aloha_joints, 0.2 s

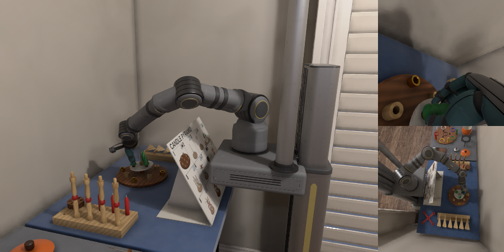R joints -46 70 -49 82 2 40 72, 559 -9 80, -14 -21 -97, 58 -81 9, 14, tips 13 25 104, 20 51 105, 5 51 106. Torso joints 589. Base. Camera -5 1032 537, 27 -93 -25, -96 -28 0
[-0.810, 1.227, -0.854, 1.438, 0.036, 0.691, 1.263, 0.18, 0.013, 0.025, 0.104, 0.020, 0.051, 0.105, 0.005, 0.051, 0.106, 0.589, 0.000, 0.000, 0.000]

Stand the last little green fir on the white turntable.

[-0.811, 1.223, -0.853, 1.443, 0.036, 0.689, 1.261, 0.19, 0.013, 0.024, 0.104, 0.020, 0.052, 0.105, 0.005, 0.052, 0.106, 0.589, 0.000, 0.000, 0.000]
